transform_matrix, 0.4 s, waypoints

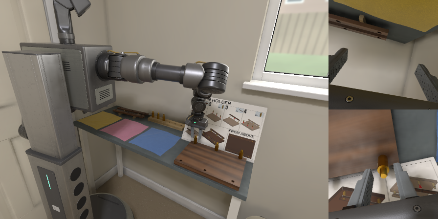R 314 -574 73, 12 -2 -99, 20 98 0, 34. L 424 187 115, 85 -15 -50, 14 99 -6, 110. Base. Camera -560 -684 576, 88 31 -37, 35 -94 3
right matrix: -0.973 0.197 0.122 0.314 0.196 0.980 -0.024 -0.574 -0.124 0.000 -0.992 0.073; gripper: 0.034
left matrix: -0.499 0.144 0.855 0.424 0.024 0.988 -0.152 0.187 -0.866 -0.055 -0.496 0.115; gripper: 0.110
base: 0.000 0.000 0.000

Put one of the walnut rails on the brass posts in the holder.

right matrix: -0.986 0.119 0.113 0.323 0.117 0.993 -0.027 -0.530 -0.115 -0.014 -0.993 0.113; gripper: 0.042
left matrix: -0.499 0.144 0.855 0.424 0.024 0.988 -0.152 0.187 -0.866 -0.055 -0.497 0.116
